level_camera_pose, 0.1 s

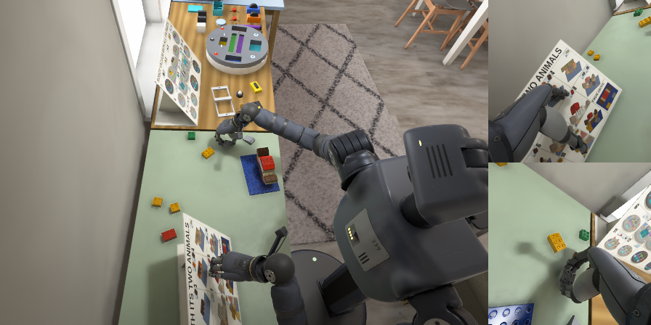R 14 1130 843, 13 99 -4, -96 14 24, 27, tips 16 26 124, 24 68 125, 6 68 125, -10 40 60, -21 39 55. L 47 958 261, 0 100 0, 94 0 -34, 96, tips 15 12 123, 21 -106 124, 4 -106 125, -13 -107 122, -28 -104 102. Base. Camera 1159, 6 83 55, 100 -8 0
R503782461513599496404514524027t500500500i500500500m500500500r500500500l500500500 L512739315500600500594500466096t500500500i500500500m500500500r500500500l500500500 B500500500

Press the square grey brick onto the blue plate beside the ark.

R508777453513599497402514517012t502518495i499491498m500492497r500501497l500500498
